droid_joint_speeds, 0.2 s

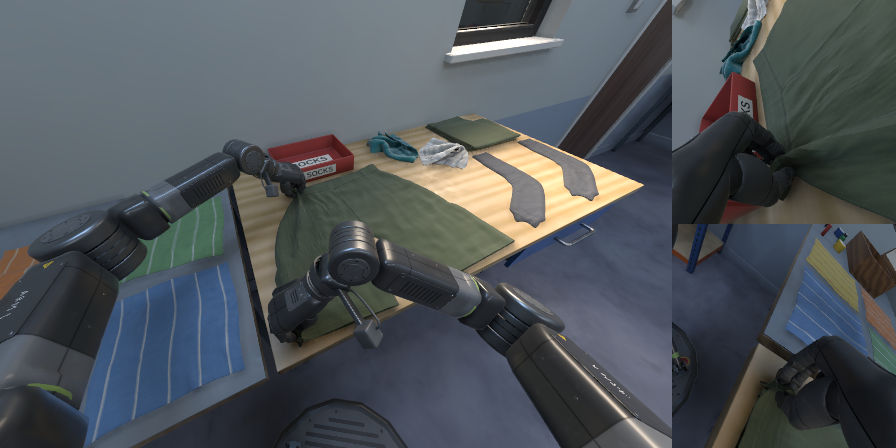R joints 65 9 -66 114 77 -82 -25, 297 109 816, 5 3 -100, -45 89 1, 0, tips 14 47 121, 23 57 125, 4 58 125, -13 53 122, -28 53 109. L joints 86 38 -75 68 81 -50 -28, 696 221 816, 22 13 -97, -64 77 -4, 0, tips 14 -45 121, 16 -61 125, 3 -58 125, -12 -54 121, -28 -56 110. Torso joints 185. Base. Head 7 37. Camera 158 12 1267, 68 10 -72, 12 -99 -2

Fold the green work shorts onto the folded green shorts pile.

[0.00, 0.00, 0.00, 0.01, 0.00, 0.00, 0.00, 1.00, 0.000, 0.000, 0.000, 0.000, 0.000, 0.000, 0.000, 0.000, 0.000, 0.000, 0.000, 0.000, 0.000, 0.000, 0.000, 0.00, 0.00, 0.00, 0.01, 0.00, 0.00, 0.01, 1.00, 0.000, 0.000, 0.000, 0.000, 0.000, 0.000, 0.000, 0.000, 0.000, 0.000, 0.008, 0.001, 0.000, 0.000, 0.000, 0.000, 0.000, 0.000, 0.00, 0.00, 0.00]
